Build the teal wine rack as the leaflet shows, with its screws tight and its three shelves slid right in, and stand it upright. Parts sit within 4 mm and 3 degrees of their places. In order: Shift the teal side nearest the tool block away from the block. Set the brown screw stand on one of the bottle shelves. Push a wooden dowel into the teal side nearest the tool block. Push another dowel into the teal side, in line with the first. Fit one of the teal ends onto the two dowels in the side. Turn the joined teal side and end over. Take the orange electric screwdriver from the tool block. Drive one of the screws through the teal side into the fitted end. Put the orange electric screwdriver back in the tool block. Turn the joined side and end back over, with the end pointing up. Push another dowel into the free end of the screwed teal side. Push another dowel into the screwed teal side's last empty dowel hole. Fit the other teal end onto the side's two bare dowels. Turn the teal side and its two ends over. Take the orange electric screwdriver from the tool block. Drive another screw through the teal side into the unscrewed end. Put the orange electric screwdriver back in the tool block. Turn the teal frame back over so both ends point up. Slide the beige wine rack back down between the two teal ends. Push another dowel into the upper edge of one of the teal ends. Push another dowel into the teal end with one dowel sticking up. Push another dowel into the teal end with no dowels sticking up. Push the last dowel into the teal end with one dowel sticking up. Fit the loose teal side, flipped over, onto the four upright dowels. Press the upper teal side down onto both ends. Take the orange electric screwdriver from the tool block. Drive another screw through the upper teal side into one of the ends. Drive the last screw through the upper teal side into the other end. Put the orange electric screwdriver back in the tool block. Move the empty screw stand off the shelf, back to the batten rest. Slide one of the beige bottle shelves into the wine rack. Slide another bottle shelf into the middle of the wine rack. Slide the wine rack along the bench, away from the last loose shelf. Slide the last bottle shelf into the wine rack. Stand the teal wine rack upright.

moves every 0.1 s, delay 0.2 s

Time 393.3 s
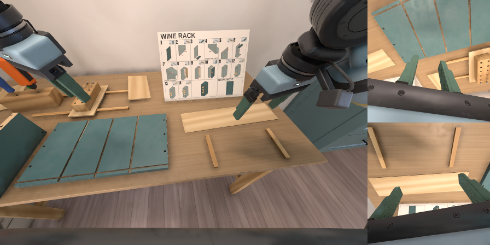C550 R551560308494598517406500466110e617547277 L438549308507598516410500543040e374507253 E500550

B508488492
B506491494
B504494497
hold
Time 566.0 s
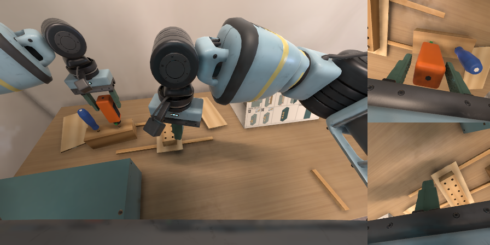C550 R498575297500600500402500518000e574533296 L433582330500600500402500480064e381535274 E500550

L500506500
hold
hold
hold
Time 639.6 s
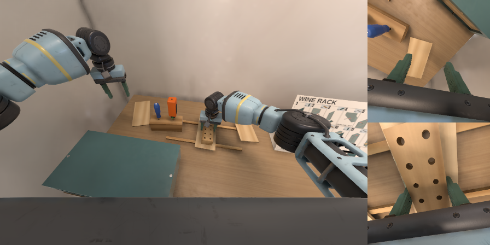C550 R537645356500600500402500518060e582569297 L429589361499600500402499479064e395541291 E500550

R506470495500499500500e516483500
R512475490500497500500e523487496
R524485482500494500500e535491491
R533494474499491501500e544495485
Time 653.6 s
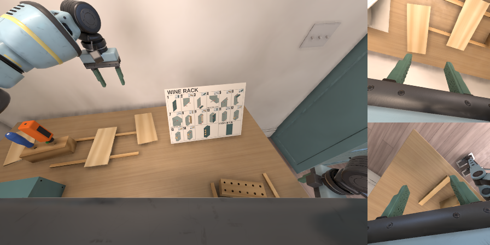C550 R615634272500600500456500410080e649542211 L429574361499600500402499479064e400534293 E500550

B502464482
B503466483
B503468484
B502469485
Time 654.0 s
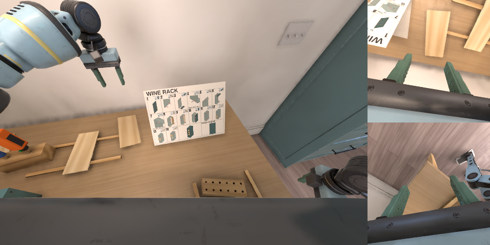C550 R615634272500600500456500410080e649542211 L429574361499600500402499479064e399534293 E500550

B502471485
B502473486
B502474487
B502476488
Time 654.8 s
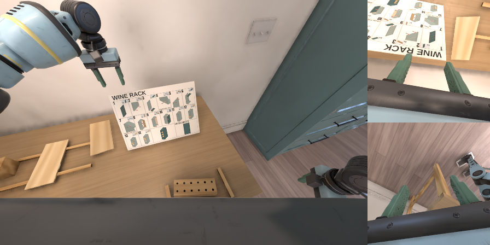C550 R615634272500600500456500410080e648542211 L429574360499600500402499479064e398534292 E500550

L499500500 B501487493
B501489494
B501492496
B501494497
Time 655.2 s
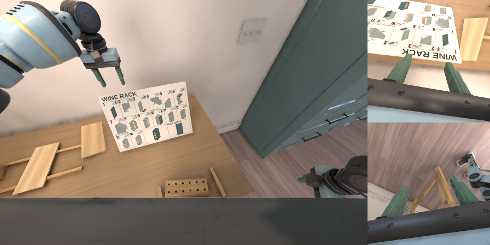C550 R615634272500600500456500410080e648542212 L429574361499600500402499479064e398534292 E500550

B500496498
hold
hold
hold
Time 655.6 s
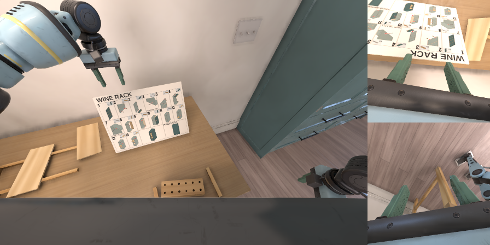C550 R615634272500600500456500410080e647542212 L429574361499600500402499479064e397534292 E500550

hold
hold
hold
L499500500500500500486
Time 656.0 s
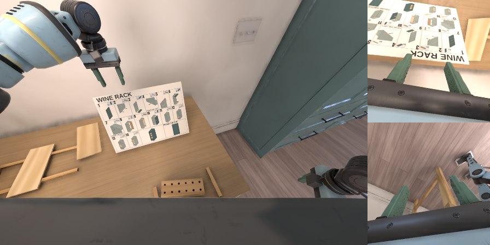C550 R615634272500600500456500410080e647542212 L429574361499600500402499479064e397534292 E500550

L496501499500502500500
L487504496500508500500
L475507493500514500500
L462511490500520500500
L454514487499525500500
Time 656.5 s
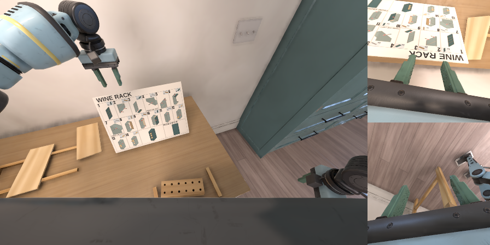C550 R615634272500600500456500410080e647542212 L425575359499600501401499486050e393536289 E500550

L450515486499528500500
L450514486499528500500e473505476
L450514486500528500500
L450514486500528500500
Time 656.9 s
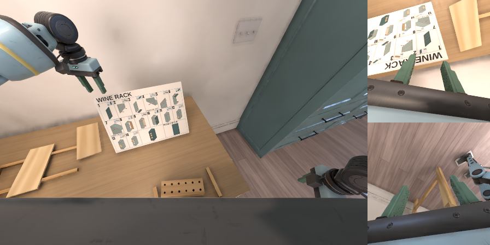C550 R615634272500600500456500410080e647542212 L405581354499600500403499524050e381539280 E500550

L450515486499528500500
L450514486499528500500
L451515487500528500500
L453517487500527500500
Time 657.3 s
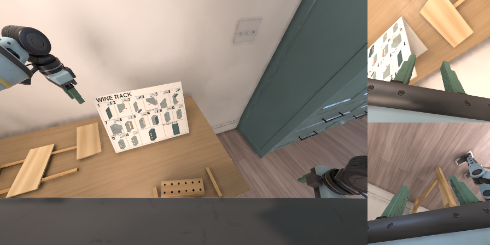C550 R615634272500600500456500410080e647542212 L384587348500600500421500561050e373542271 E500550

L462524489500521500500e491505488
L474533493500515500500
L486543497500508500500
L495551499
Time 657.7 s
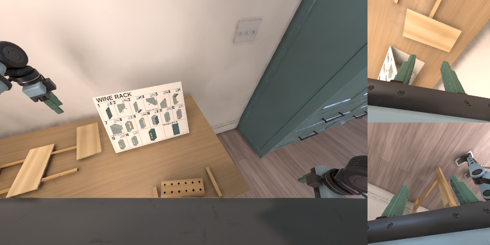C550 R615634272500600500456500410080e647542212 L366596343500600500446500584050e369545266 E500550

L500554500
L501554501
L500552501
L499550500e508517507
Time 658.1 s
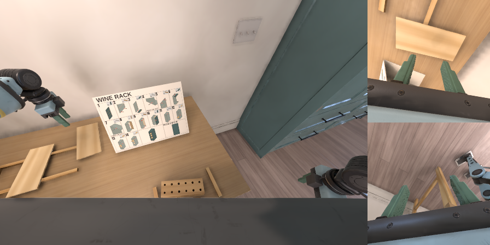C550 R615634272500600500456500410080e647542212 L364618343500600500450501587050e370554267 E500550

L500539500
L500526500
L500513500
hold
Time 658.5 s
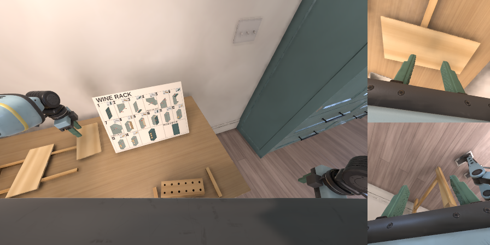C550 R615633271500600500456500410080e647542211 L364637343501600500450501587050e373560270 E500550

L500500500500501501500
hold
L500500500500500500500
L500501500
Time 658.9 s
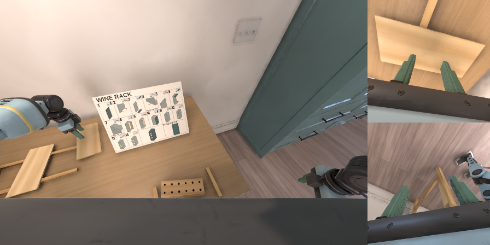C550 R615633271500600500456500410080e647542212 L364639343500600500450500587050e373560270 E500550

L501505500
L502511501
L502519502
L502524502
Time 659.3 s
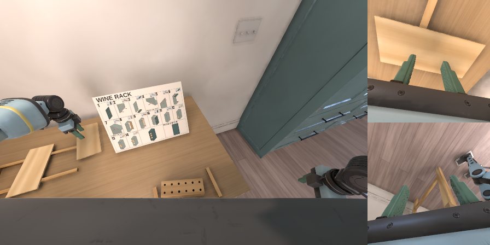C550 R615633271500600500456500410080e647542212 L364640343500600500450500587050e374562270 E500550

L502522501
L502517501
L501512500
L500509500
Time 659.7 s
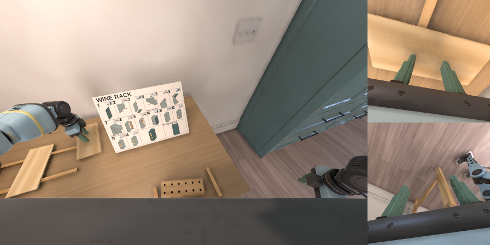C550 R615633271500600500456500410080e647542211 L365649343500600500450500587050e378567273 E500550

L500508500
L502509498
L508509491
L516510483
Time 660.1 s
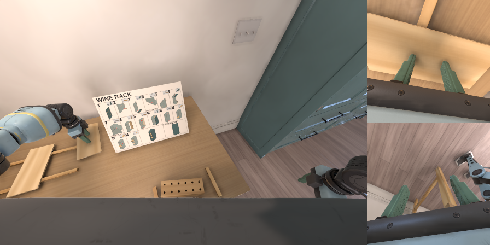C550 R615634272500600500456500410080e647542212 L365651344500600500450500587050e378567274 E500550

L521511477
L523512474e483494479
L523512473
L523513472
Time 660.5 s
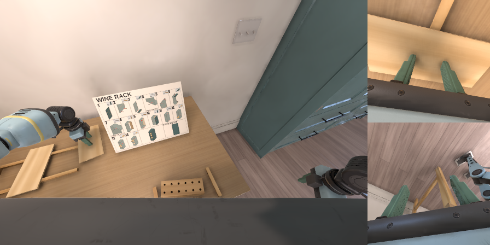C550 R615634272500600500456500410080e647542212 L371651337500600500450500587050e371565266 E500550

L520513470
L518513467
L517514466
L518514465
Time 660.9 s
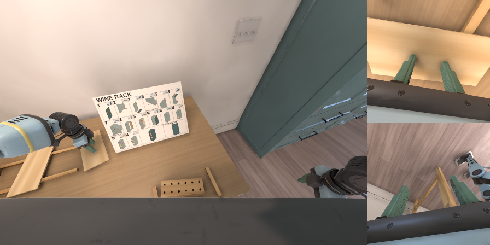C550 R615634272500600500456500410080e647542212 L380651327499600500450499586050e365562258 E500550

L518514465
L517514464
L517514464
L517513465
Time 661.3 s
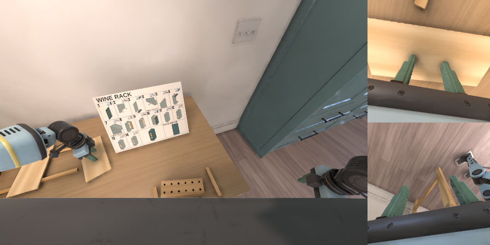C550 R615634272500600500456500410080e647542212 L387651314499600502449497586050e361560250 E500550

L517509467
L516509466
L516509464
L515509463
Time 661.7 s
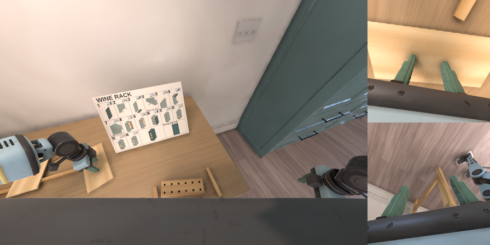C550 R615634272500600500456500410080e647542212 L394653301500600500450500587049e359558243 E500550

L514509463
L513509463
L513509463
L513509463
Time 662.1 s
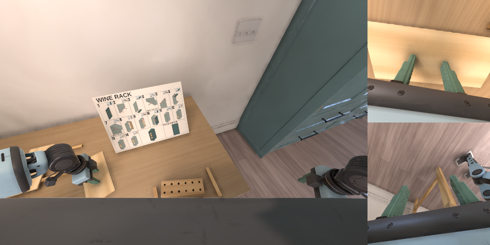C550 R615634272500600500456500410080e647542212 L401653288501600500450500587049e357557237 E500550

L511509463
L507509463500501501500
L499509463500502501500
L490509463500503501500
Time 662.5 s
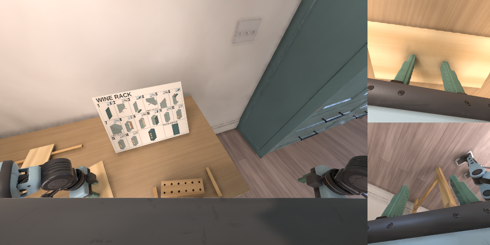C550 R615634272500600500456500410080e647542212 L406653274501600500450500587049e356555232 E500550

L484509463500503501500
L482509463500503501500
L481509464500503501500
L481509464500503501500
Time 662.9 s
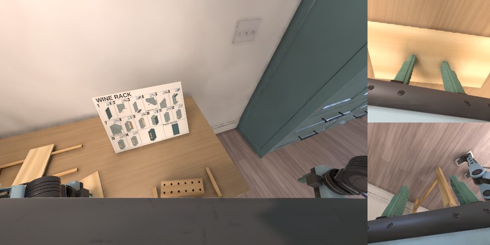C550 R615634272500600500456500410080e647542212 L403653261501600500453500589049e354548223 E500550

L480509464500503502500e500486481
L479509465500503502500e501487481
L477509467500503501500e502486483
L474509468499503501500e503487485
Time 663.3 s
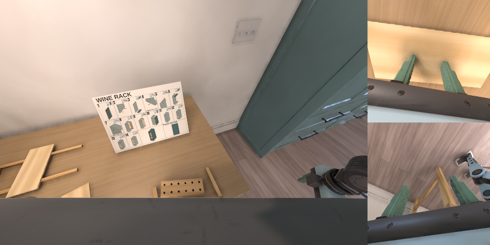C550 R615634272500600500456500410080e647542212 L396653248501600500457500590049e354541214 E500550

L473509469500503502500
L472509469500502501500
L472509469499502501500
L475509471500503501500
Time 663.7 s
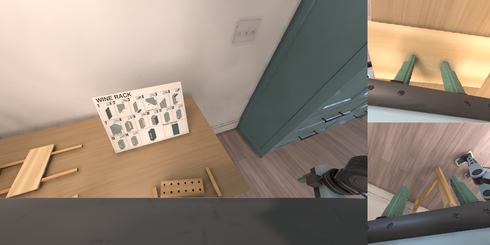C550 R615634272500600500456500410080e647542212 L388653236501600500461500592050e356532206 E500550

L473509469500503501500
L472509470500502501500
L476509475500502501500
L482509481500502501500
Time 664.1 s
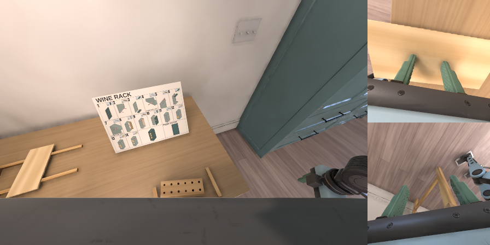C550 R615634272500600500456500410080e646542212 L378653225501600500464500593049e357526203 E500550

L488509489
hold
hold
L494502496
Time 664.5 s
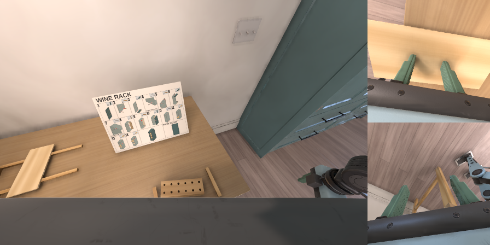C550 R615634272500600500456500410080e647542212 L374653219501600500465500594049e358524202 E500550

L494493496
L498477500
L501464501e513464495
L501467501
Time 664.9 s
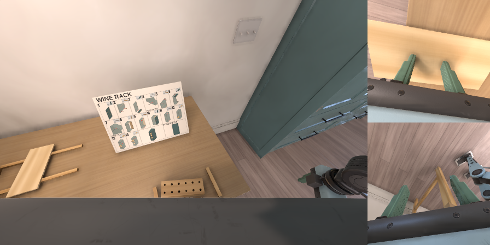C550 R616633272500600500456500410080e648542212 L373651219501600500465500594050e361519202 E500550

L500479500
L499491500
L500498500500500500500
L500500500
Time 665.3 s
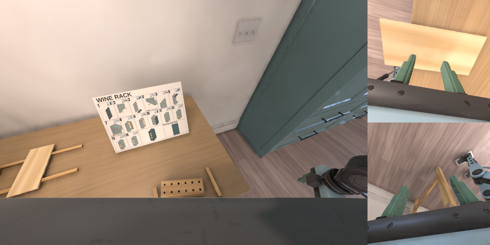C550 R615634272500600500456500410080e647542212 L373639219500600500465500594050e364509202 E500550

hold
R500500500 L500499500
R500491505502500500500e500487504 L500495502e498493510
R500479511504500500500e500473507 L500487503501500500500e496484518
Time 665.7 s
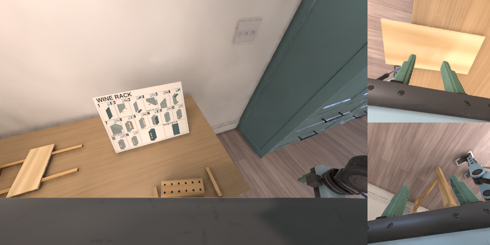C550 R615634272500600500456500410080e647542212 L373638219500600500465500594050e364509202 E500550

R500478506e500469507 L499483502501500500500e495480517
R499490494498500500500e500476508 L500485499e495483514
R499502489495500500500e500486509 L500492497498500500500e496491516
R500505492e500494507 L500498497e498497513
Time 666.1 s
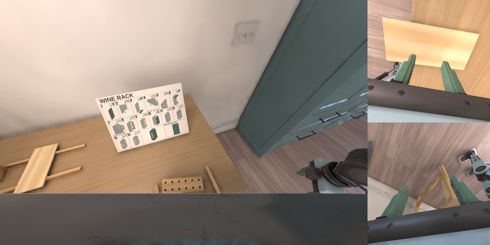C550 R616632279500600504456504410080e647537219 L373639225500600502465498594050e363507213 E500550

L501501499e500501507
hold
hold
hold
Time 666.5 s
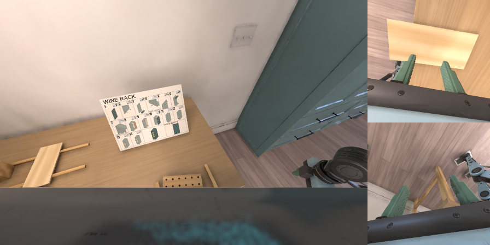C550 R615635279500600500456500410080e647538223 L373640226500600500465500594050e363509219 E500550

B497502504
B489507515
B479513528
B470518541
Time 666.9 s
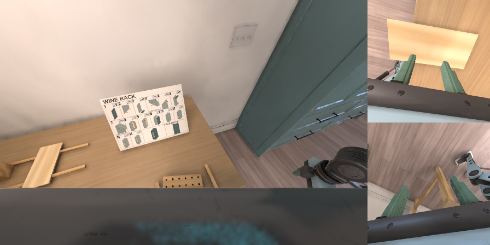C550 R615635279500600500456500410080e646538223 L373640226500600500465500594050e362509216 E500550

B461523552
B454526562
B448529569
B444531573
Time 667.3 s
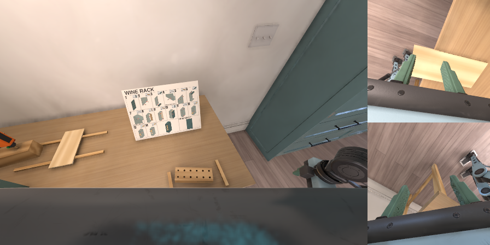C550 R615635279500600500457500410080e645538224 L373640226500600500465500594050e361509212 E500550

B443532575
R500500499 B443531576
B445530574
B449528568
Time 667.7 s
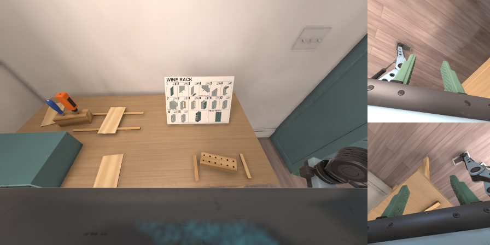C550 R616635279501600500456500410080e646538224 L374640226500600500465500594050e361509212 E500550

B455525560
B462521551
L501500501 B470517540
B480512528
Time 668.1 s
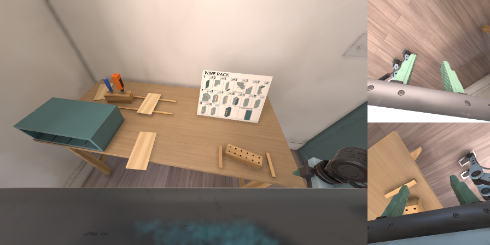C550 R616635279501600500456501410080e647538224 L374640226500600500465500594050e362509215 E500550

B490506514
hold
hold
hold
